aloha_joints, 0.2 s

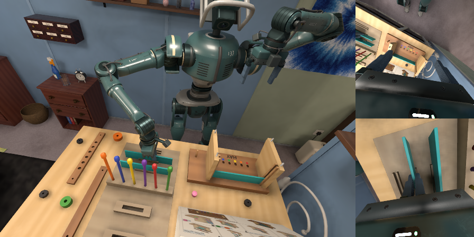R joints 75 68 -96 105 -94 64 -39, 425 -313 47, 5 17 -98, 96 -27 1, 5. L joints 139 31 -101 105 134 -94 72, 341 91 416, 0 0 -100, 0 100 0, 110. Torso joints 507. Base. Camera 858 -318 719, -71 15 -69, 13 99 9
[2.429, 0.535, -1.768, 1.836, 2.339, -1.640, 1.255, 1.00, 1.317, 1.190, -1.680, 1.827, -1.646, 1.117, -0.673, 0.05, 0.507, 0.000, 0.000, 0.000]

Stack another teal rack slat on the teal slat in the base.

[2.429, 0.535, -1.768, 1.836, 2.339, -1.640, 1.255, 1.00, 1.327, 1.196, -1.673, 1.836, -1.641, 1.132, -0.671, 0.00, 0.507, 0.000, 0.000, 0.000]
